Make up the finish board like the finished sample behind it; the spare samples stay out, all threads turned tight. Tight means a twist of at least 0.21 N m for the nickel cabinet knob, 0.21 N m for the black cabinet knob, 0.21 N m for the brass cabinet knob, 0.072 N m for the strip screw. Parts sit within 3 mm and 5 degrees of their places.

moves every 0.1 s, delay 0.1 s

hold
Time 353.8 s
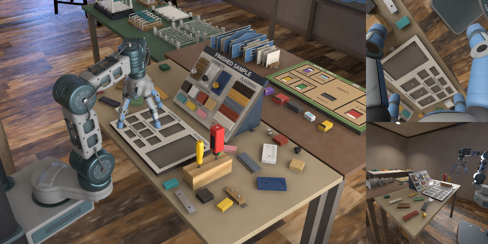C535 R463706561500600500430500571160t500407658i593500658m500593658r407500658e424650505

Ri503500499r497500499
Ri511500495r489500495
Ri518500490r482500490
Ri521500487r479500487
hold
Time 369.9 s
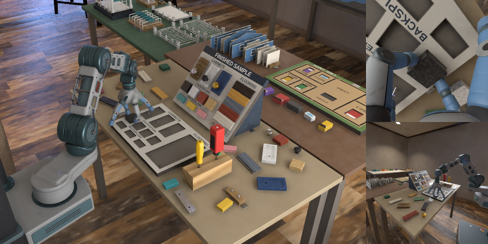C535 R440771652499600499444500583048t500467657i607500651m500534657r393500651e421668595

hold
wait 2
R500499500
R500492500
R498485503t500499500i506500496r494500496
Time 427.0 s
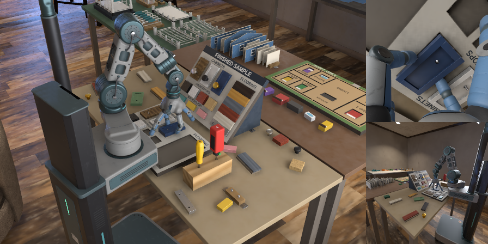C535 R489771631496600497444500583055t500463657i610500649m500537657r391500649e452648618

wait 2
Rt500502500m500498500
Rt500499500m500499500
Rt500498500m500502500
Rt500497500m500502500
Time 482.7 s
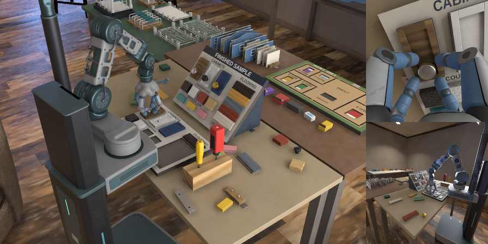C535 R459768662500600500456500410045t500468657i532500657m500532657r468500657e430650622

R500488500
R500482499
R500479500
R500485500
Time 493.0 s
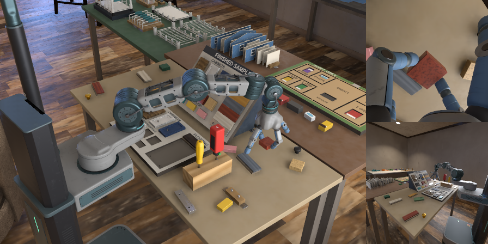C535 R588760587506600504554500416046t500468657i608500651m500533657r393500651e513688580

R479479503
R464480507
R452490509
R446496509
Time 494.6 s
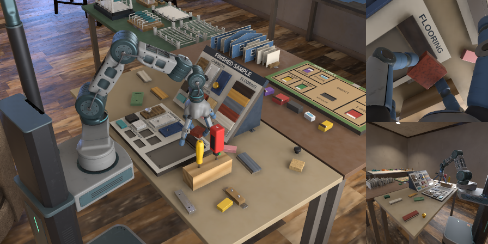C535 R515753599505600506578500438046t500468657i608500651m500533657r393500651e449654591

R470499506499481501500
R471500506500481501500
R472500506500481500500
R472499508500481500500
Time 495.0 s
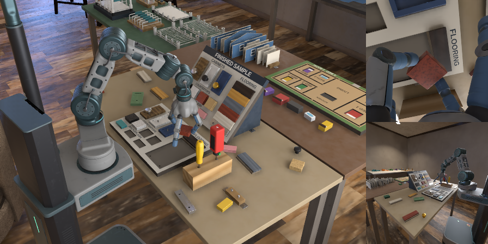C535 R502753602503600507593500463046t500468657i608500651m500533657r393500651e439651591

R472499509500481501500
R473500510500481501500
R474500510500481500500
R473499511500481500500
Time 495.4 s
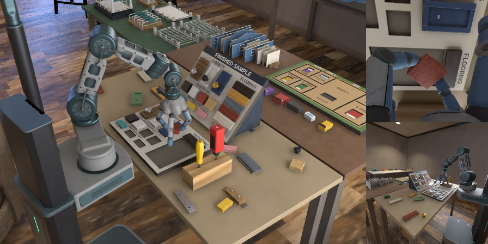C535 R490753606500600507600500491046t500468657i608500651m500533657r393500651e430648591

R473499513500482501500
R473500515500481501500e481500498
R472500516500481500500
R470500518500481500500
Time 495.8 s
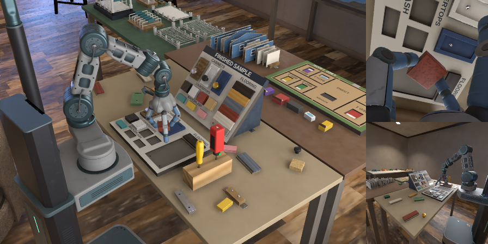C535 R478753611498600507598500519046t500468657i608500651m500533657r393500651e422647590

R470502521500481501500
R468508523500481501500
R467515523500482500500
R477525516500488500500
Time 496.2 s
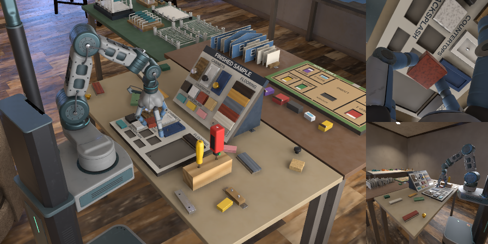C535 R465754619496600506589501546046t500468657i608500651m500533657r393500651e415647590

R489532507500494500500
R498522502
R500507500
hold
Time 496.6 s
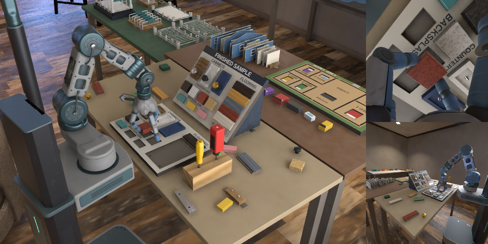C535 R459765624496600505583501556046t500468657i608500651m500533657r393500651e418649594

hold
R500500500
hold
R500503501498500501500
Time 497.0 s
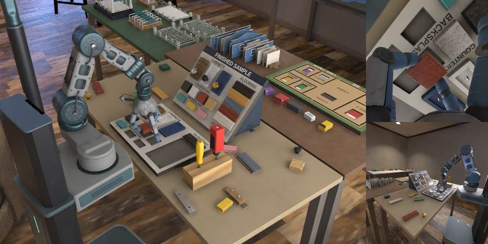C535 R459765624496600506583500556046t500468657i608500651m500533657r393500651e418649594

R501509502493500502500
R501512503492500502500
R500511502495500501500
R501506501
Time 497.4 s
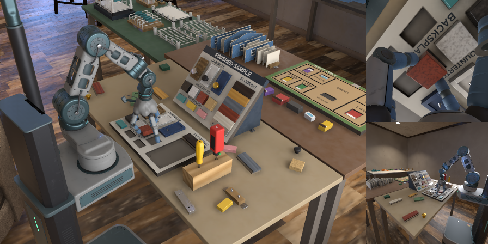C535 R459769625493600497583507556046t500468657i608500651m500533657r393500651e421651598

R501502503
R501502503503500499500
R500503499508500498500
R499503497509500498500
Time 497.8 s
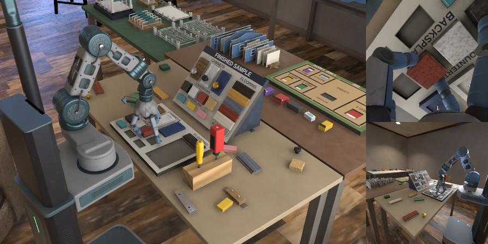C535 R459771625494600500583505556046t500468657i608500651m500533657r393500651e422652600

hold
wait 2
R500501500t500502500i499500500m500495499
Rt500501500i499500500m500498500
Rt500499500i501500500m500501500
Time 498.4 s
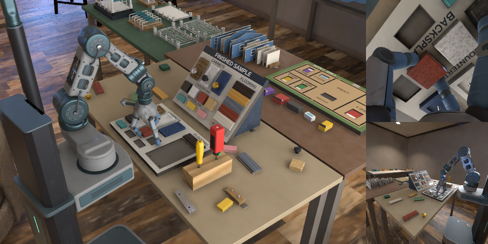C535 R459771625496600506583500556046t500468657i607500651m500533657r393500651e422651597

Rt500497500i501500500m500503500
hold
Rm500502500
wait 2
R500499500
R500494500m500502500
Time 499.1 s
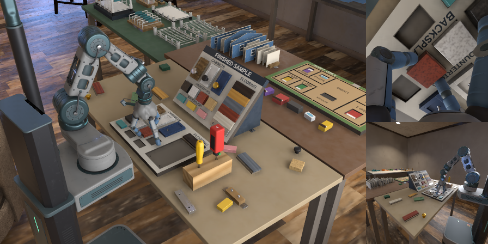C535 R459771625496600506583500556050t500466657i608500651m500535657r393500651e422651597

R500488500t500499500i505500497m500501500r495500497
R500482499t500499500i510500493r489500493
R500479500i510500492r488500491
R500486500t500499500r489500491
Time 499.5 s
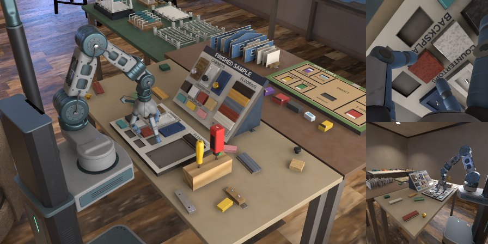C535 R459767625496600506583500556053t500464657i612500648m500536657r388500648e419650595

R500495500i506500495r494500495
Ri505500495r495500496
Ri505500495r497500497
R500499502500498500500t500493500m500507500
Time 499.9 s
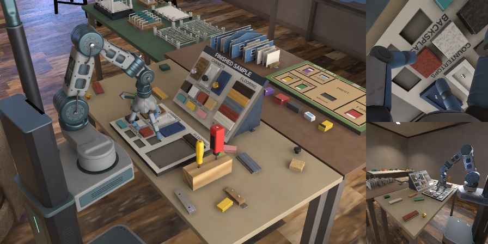C535 R459763625496600506583500556054t500464657i620500642m500536657r379500641e417648594

R502495513500493500500t500481500i502500498m500519500
R504491527500485500500t500471500m500530500
R506493540500473500500t500471500m500531500e509511517
R506497548500462500500
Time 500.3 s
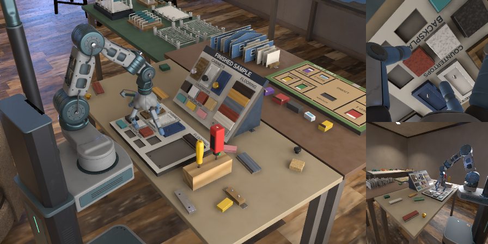C535 R459761630495600506576500565086t500446658i624500638m500551657r376500639e418649596

R505499548500458500500
R506500546500457500500
R505500544501457500500t500499500
R505500544501457500500
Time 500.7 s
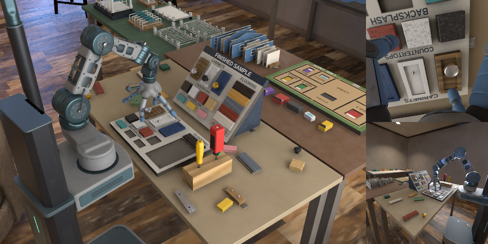C535 R462760650493600501526501596126t500428658i624500638m500573657r376500639e424655608

R506500546501457499500
R506501550501459499500
R506500556501467500500
R507500560501477500500e517529538
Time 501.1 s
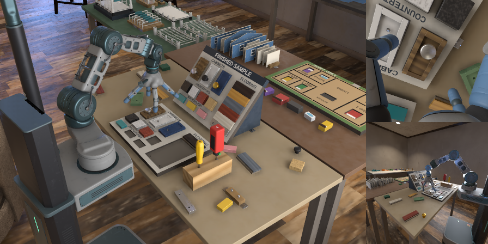C535 R464760670494600497464501593127t500427658i624500638m500573657r376500639e429662622

R508501562501489500500e518534537
R507501562501497500500
R507503558
R507506553
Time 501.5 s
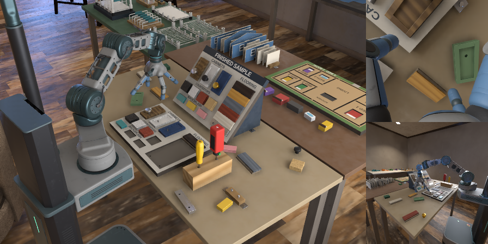C535 R467760696494600495445501583127t500427658i624500638m500573657r376500639e438676638

R506513542
R504523527
R503523514
R501512506
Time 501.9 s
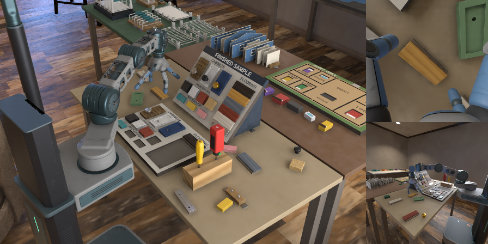C535 R469766714494600495445501583127t500427658i624500638m500573657r376500639e448694650

hold
hold
hold
hold
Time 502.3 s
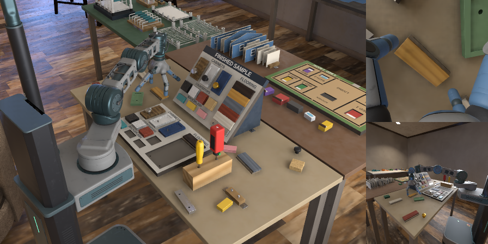C535 R469769715494600496445500584127t500427658i624500638m500573657r376500639e450697650

hold
R501499500
hold
hold
hold
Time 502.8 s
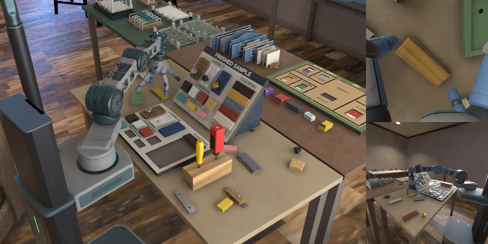C535 R469769716494600496445500584127t500427658i624500638m500573657r376500639e450697650

R501506499
R501512499
R500514499
R500513500
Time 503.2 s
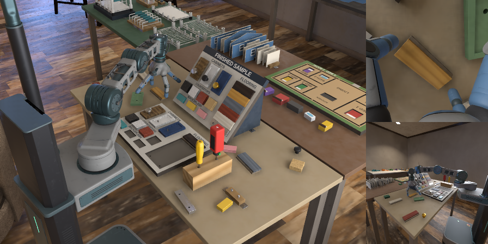C535 R469772715494600496445500584127t500427658i624500638m500573657r376500639e450698650

R500510500
R500507501
R500503500
hold
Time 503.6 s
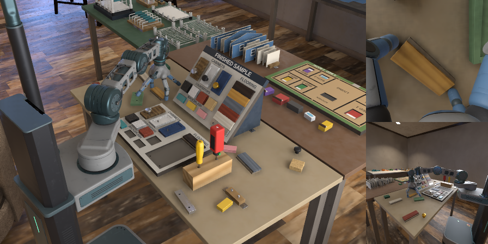C535 R469776715494600496445500584127t500427658i624500638m500573657r376500639e449700651

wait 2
Rt500511500m500489500
Rt500503500i499500501m500494501
Rt500503500i501500500m500495500
Rt500501500m500498500
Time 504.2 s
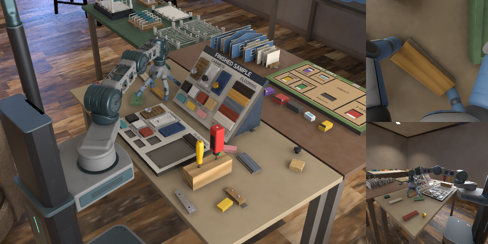C535 R469776715494600496445500584116t500433658i624500638m500568657r376500639e449700651

Rt500505500i496500503m500493500r502500502
Ri495500505r504500504
R500497500i493500506r505500505
R500491500t500504500i493500505m500493500r505500504
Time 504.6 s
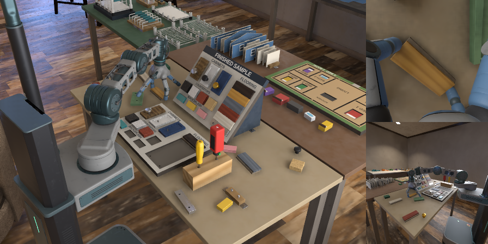C535 R469776715494600496445500584114t500433657i621500641m500567657r379500641e449700651

R500479499i495500504r504500503e498491497
R500464496i495500504r503500502e498481495
R499460486i494500504r505500504e491464488
R498467470i496500503r506500504e482449480
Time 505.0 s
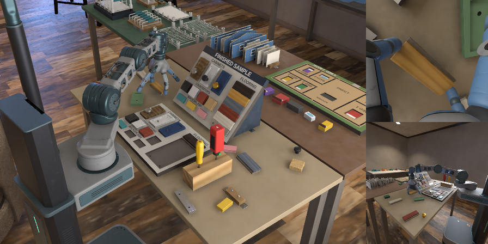C535 R469765714494600497445500584114t500433657i614500646m500567657r384500645e449695650

R496478457e477446472
R497488449i498500501r502500501e477453468
R500496444i499500501r502500501
R504499443
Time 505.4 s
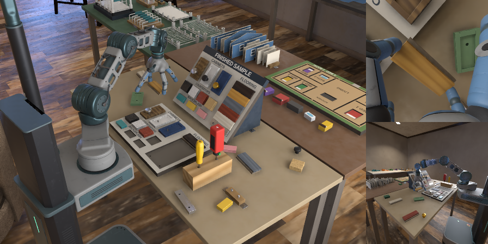C535 R468757696494600497445499584114t500433657i610500649m500566657r389500648e440674639

R508500444499499499500
R513500445i502500498r501500501
R517500447i504500497
R520500448
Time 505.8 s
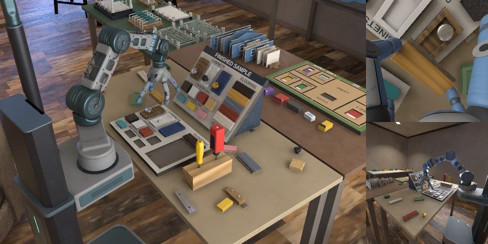C535 R473757672495600497444499583114t500433657i611500649m500566657r390500649e436662625

R521500448i499500501
R522500449e504492478
R522499449499500501500i499500500e505494479
R522499449i503500498
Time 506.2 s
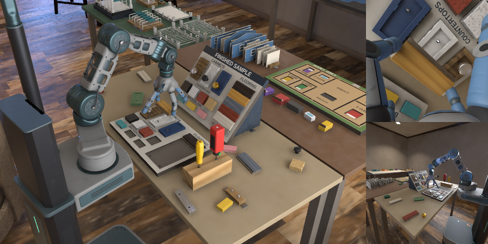C535 R482757650494600497444499583114t500433657i612500648m500566657r391500650e437656614

R522500449499499500500
R522500449i499500501
R522500450i499500500
R522500449i501500499
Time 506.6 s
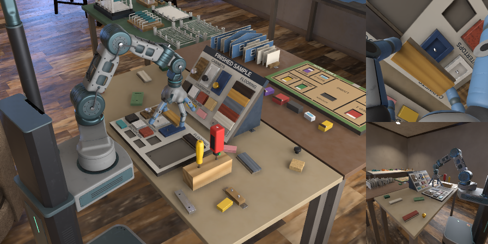C535 R491757628494600497443499582114t500433657i613500647m500566657r391500650e440653605

R522502449
R522504449i497500502
R519510455
R513520468e518509492
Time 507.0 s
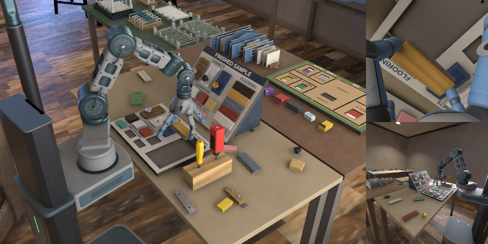C535 R501759607494600497443499582114t500433657i613500647m500566657r391500650e446652598

R508523482e515511496
R503514493
hold
hold
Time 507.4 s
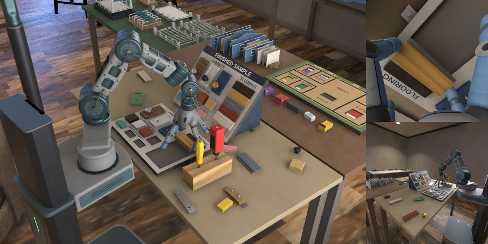C535 R504766600494600496444500583114t500433657i610500649m500566657r391500650e452655595

hold
hold
R500507501498500499500
R499513501497500498500
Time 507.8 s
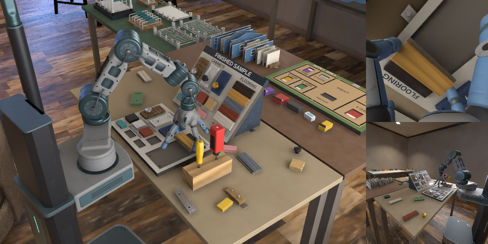C535 R504766600494600496444500583114t500433657i610500649m500566657r391500650e452655595

R499513501498500498500
R499509501
R500505501
R499502502
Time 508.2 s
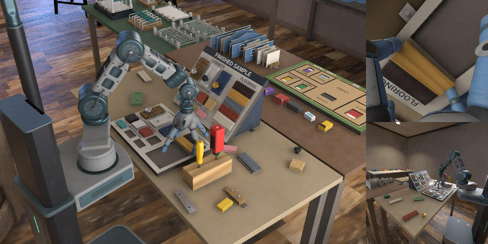C535 R503771600496600493444503583114t500433657i610500649m500566657r391500650e453657597

R500501501501500501500
R500502501503500502500
R502502500
R502500500
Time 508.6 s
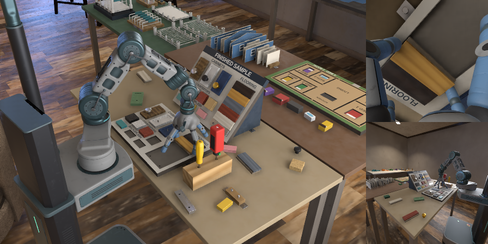C535 R503772601495600496444500583114t500433657i610500649m500566657r391500650e455657596

hold
R501500500
hold
hold
hold
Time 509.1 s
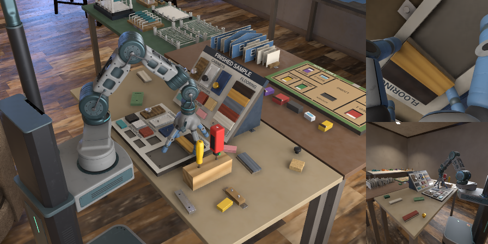C535 R504772601494600496444500583114t500433657i610500649m500566657r391500650e455657596

hold
R499500500
R499500499
hold
hold
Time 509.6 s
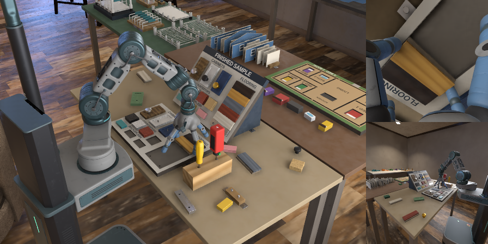C535 R504772601495600496444500583114t500433657i610500649m500566657r391500650e455657596

R500500500
hold
Rt500502500m500497500
Rt500501500m500501500
Rt500498500m500502500
Rt500496500m500504500
hold
Rt500498500
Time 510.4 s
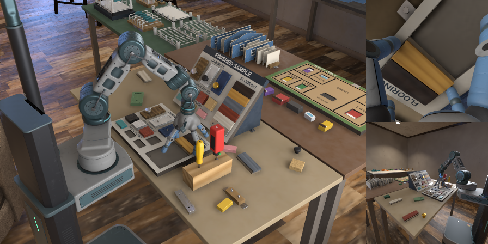C535 R504772600495600496444500583120t500430657i610500649m500569657r391500650e455657596

Ri507500495r493500495
Ri510500492r489500492
Ri511500491r488500491
Ri508500493r491500493
R500495500i505500496r495500495
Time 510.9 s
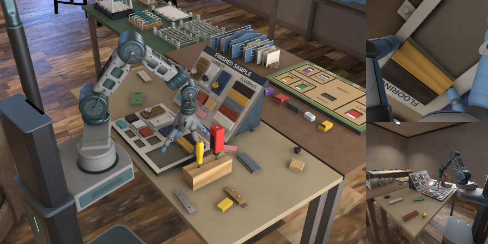C535 R504772600495600496444500583122t500429657i618500643m500570657r382500643e455657596

R501486500
R511476499i502500499r498500498
R528468499
R542467499
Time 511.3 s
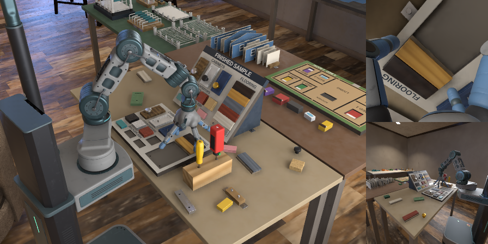C535 R505766600495600496444500583122t500429657i624500639m500570657r377500639e453655596

R550469498
R555473497
R557477496
R559484495
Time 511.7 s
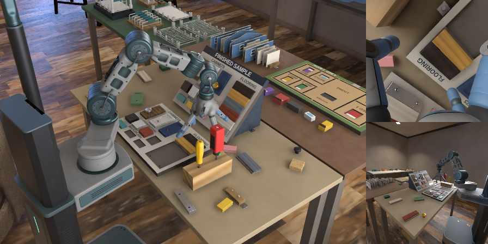C535 R525752600495600496444500583122t500429657i624500638m500570657r376500638e464657595

R561491494e549524496
R561496490
R560499486
R557502478502494498500
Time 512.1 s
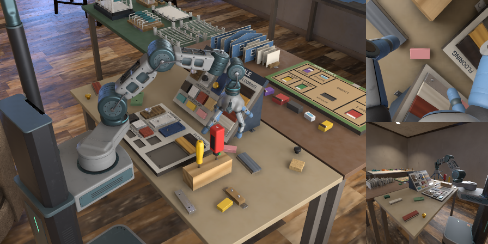C535 R550747597494600496444500583122t500429657i624500638m500570657r376500638e485666594

R552505470503484496500
R540511459504480495500
R524519452503484496500e517512470
R510527448502491498500
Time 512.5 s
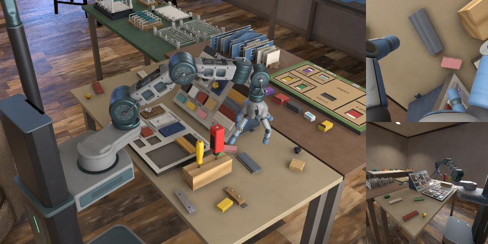C535 R572749585498600498430500571122t500429657i624500638m500570657r376500638e502674584

R501531448
R497533456
R496533469500500499500
R498525485
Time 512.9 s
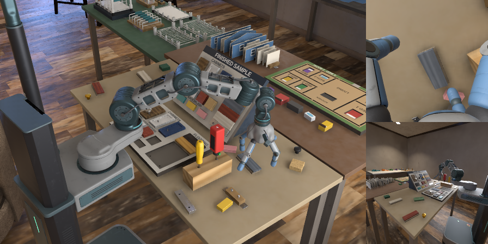C535 R574762564499600500424499565122t500429657i624500638m500570657r376500638e506678573

R499512495
hold
hold
hold
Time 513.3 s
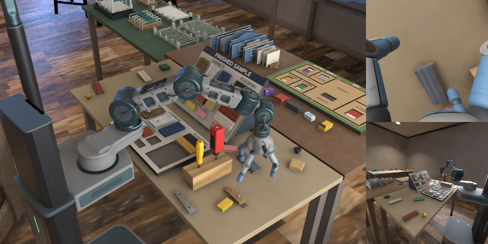C535 R574769560500600500424500565122t500429657i624500638m500570657r376500638e507680571

R500509500t500498500m500503500
R500517500
R500519499m500502500
R501514500
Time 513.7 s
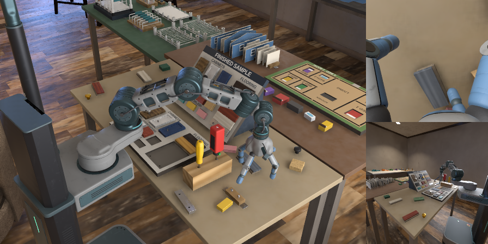C535 R574772560500600500424500565125t500428657i624500638m500572657r376500638e507682571

R506508503
R512503507
R516500508
R516500509e510513502
